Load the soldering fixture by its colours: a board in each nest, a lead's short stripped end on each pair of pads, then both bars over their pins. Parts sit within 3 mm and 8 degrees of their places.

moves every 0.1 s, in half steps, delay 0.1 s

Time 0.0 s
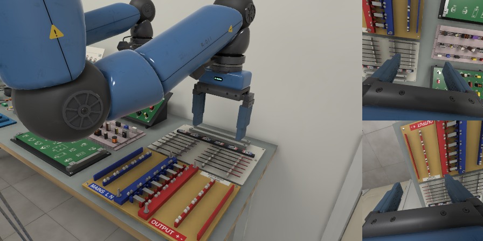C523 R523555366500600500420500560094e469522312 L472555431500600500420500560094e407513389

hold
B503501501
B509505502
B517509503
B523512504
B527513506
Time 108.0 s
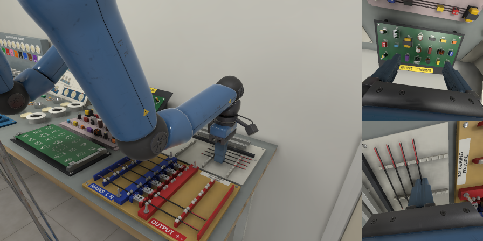C523 R536601409500600500446500416002e484550348 L437562483527587542418497557094e385554402

R490460486
R479454470
R465466448
R452484428
R445494419500500500500
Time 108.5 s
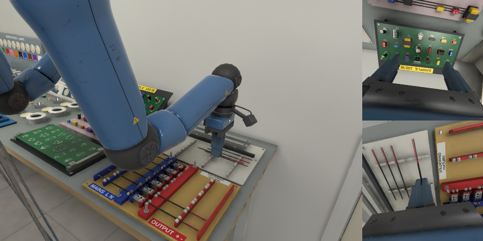C523 R528592398500600500446500416002e478554339 L437562484527587542418497557094e385554402

R445498419
R445502419500500500500
R447502420501500498500
R448500423
R448502426
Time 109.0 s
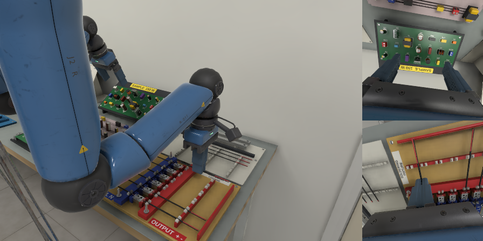C523 R515592378502600502446502416002e464557323 L437562483527587542418497557094e385554402

R456508436498500503500
R466514449
R479520470
R492520487497500501500
R498514496
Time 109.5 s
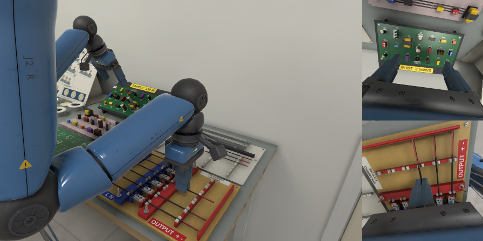C523 R506596364500600500446500416002e450556310 L437562483527587542418497557094e385554402

R500508500
hold
hold
hold
R500504500
R500508500
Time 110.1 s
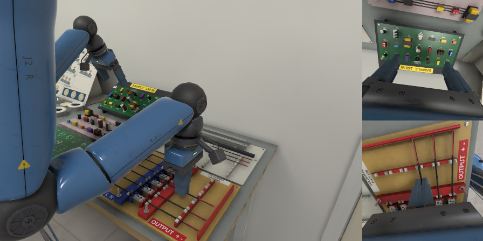C523 R506597364500600500446500416002e450556309 L437562483527587542418497557094e385554402

R500512500
R501512498
R501510498
R500506500501502498511
hold
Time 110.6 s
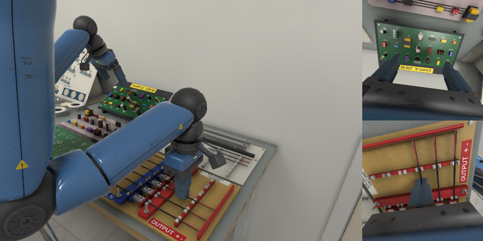C523 R506600364500600500445500416002e449556309 L437562483527587542418497557094e385554402

R498500499500500500500
hold
R500500500
hold
R500498500
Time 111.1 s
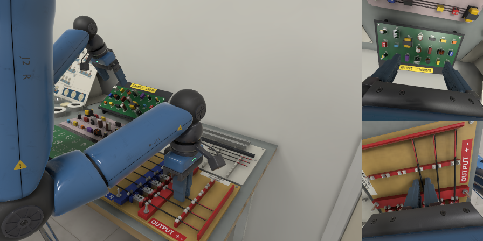C523 R506600364500600500445500416013e449556309 L437562483527587542418497557094e385554402

R500486500
R504472505
R519464526
R532464550
R545478567
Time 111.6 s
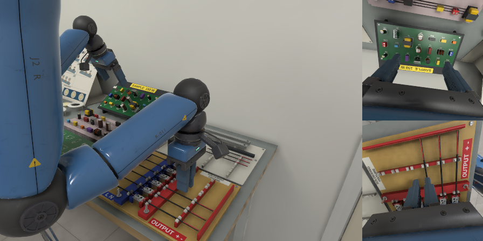C523 R508594368500600500445500416013e452557312 L437562483527587542418497557094e385554402

R553494580
R555500584
R556498582
R555498581
R555498581
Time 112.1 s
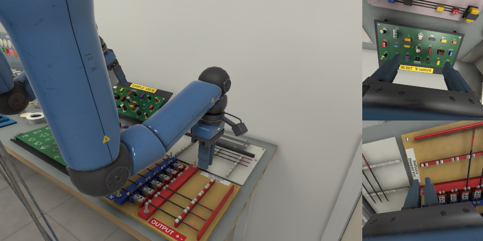C523 R524592392500600500445500416013e474555334 L437562483526587542418497557094e385554402

R555500581
R551500579
R545506567
R535514552
R521520530
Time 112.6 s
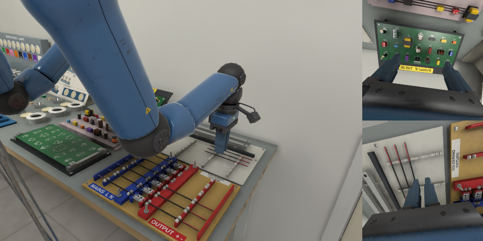C523 R537594412500600499445499416013e487548351 L437562484526587542418497557094e385554402

R508520513
R502514504
R500508500
hold
hold
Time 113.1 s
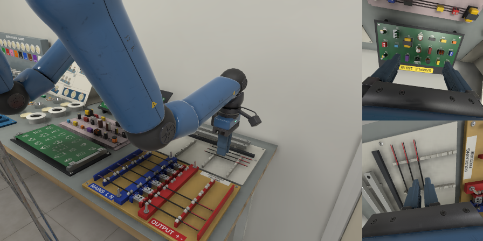C523 R539597413500600500445500416013e488547352 L437562483527587542418497557094e385554402

hold
R500506500
R498514499
R498518499
R500516500
R500510500
